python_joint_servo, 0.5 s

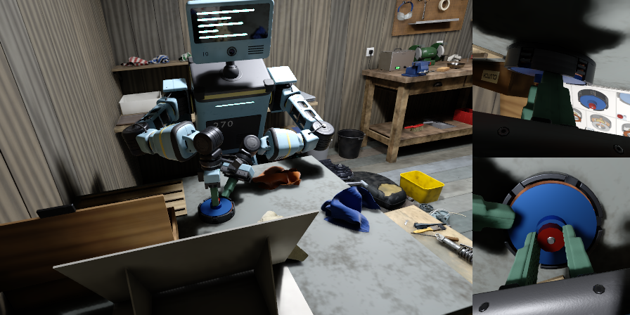R joints 111 30 -77 85 -99 97 -29, 577 -163 55, 0 0 -100, 99 -14 0, 27. L joints 96 14 -84 104 -156 55 -125, 536 -123 40, 59 -59 -55, 70 71 -1, 0. Torso joints 360. Base. Camera 1360 -221 558, -90 16 -42, 20 98 -7
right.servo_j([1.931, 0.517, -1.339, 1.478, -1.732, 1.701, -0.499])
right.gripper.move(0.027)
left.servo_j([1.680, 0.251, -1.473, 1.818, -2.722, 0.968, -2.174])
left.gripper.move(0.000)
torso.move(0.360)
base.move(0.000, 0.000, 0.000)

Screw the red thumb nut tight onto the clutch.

right.servo_j([1.913, 0.515, -1.310, 1.474, -1.746, 1.712, -0.037])
right.gripper.move(0.021)
left.servo_j([1.675, 0.244, -1.486, 1.797, -2.705, 0.970, -2.180])
